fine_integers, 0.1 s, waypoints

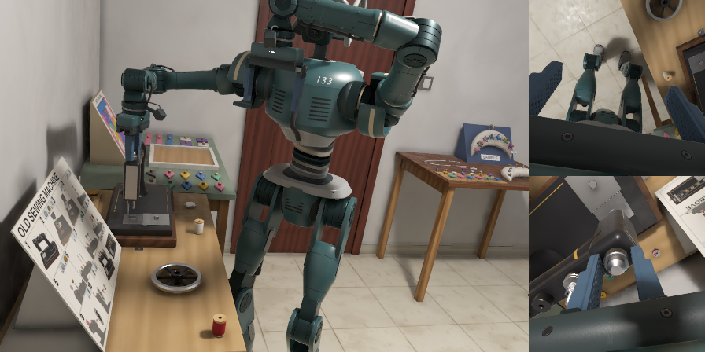R 400 -368 252, 0 0 -100, 95 30 0, 31. L 414 44 486, 0 0 -100, 0 -100 0, 110. Base. Camera 1323 478 641, -86 -40 -32, -46 88 13
40028,-36839,25192,-18517,-25373,37,3066,41430,4412,48610,31414,3,4,11000,0,0,0

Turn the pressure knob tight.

40030,-36828,25281,-8771,-30209,61,3066,41452,4432,48503,31414,2,3,11000,0,0,1
